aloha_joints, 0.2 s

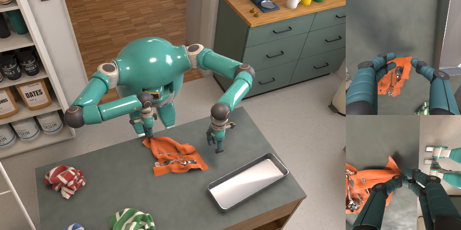R joints 113 64 -70 135 95 -89 -84, 370 -110 897, 9 0 -100, -100 -1 -9, 0, tips 0 0 144, 12 6 143, -12 0 146. L joints 124 55 -77 79 -77 97 53, 580 138 975, 0 0 -100, 100 1 0, 31, tips 0 24 145, 12 -23 147, -12 -23 147. Torso joints 382. Base. Camera 1274 -280 2101, -62 20 -76, 32 95 -1
[2.159, 0.957, -1.344, 1.378, -1.347, 1.690, 0.924, 0.24, 0.000, 0.024, 0.145, 0.012, -0.023, 0.147, -0.012, -0.023, 0.147, 1.976, 1.115, -1.223, 2.356, 1.657, -1.554, -1.461, 0.00, 0.000, 0.000, 0.144, 0.012, 0.006, 0.143, -0.012, 0.000, 0.146, 0.382, 0.000, 0.000, 0.000]

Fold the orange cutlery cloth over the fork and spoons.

[2.165, 0.925, -1.336, 1.436, -1.341, 1.679, 0.981, 0.32, 0.000, 0.029, 0.145, 0.012, -0.028, 0.147, -0.012, -0.028, 0.147, 1.976, 1.115, -1.223, 2.357, 1.657, -1.554, -1.461, 0.00, 0.000, 0.027, 0.125, 0.012, -0.008, 0.135, -0.012, -0.022, 0.133, 0.382, 0.000, 0.000, 0.000]
